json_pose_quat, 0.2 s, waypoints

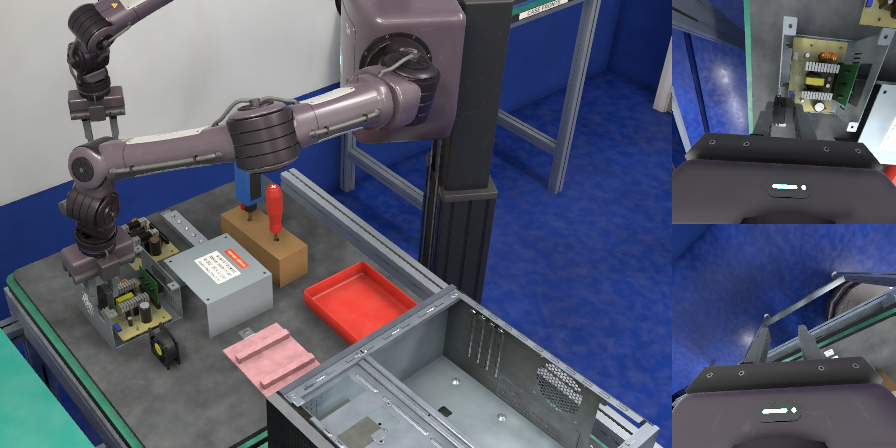R 630 -204 118, -1 -1 -100, -100 -7 1, 41. L 604 284 110, 6 -11 -99, -87 -50 0, 28. Base. Camera 389 1519 1183, -12 -78 -61, -99 14 2
{"right": {"position": [0.630, -0.204, 0.118], "rotation": [0.005, 0.731, -0.682, -0.001], "gripper": 0.041}, "left": {"position": [0.604, 0.284, 0.110], "rotation": [0.031, 0.865, -0.498, 0.055], "gripper": 0.028}, "base": [0.000, 0.000, 0.000]}

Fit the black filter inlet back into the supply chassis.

{"left": {"position": [0.604, 0.284, 0.107], "gripper": 0.016}}
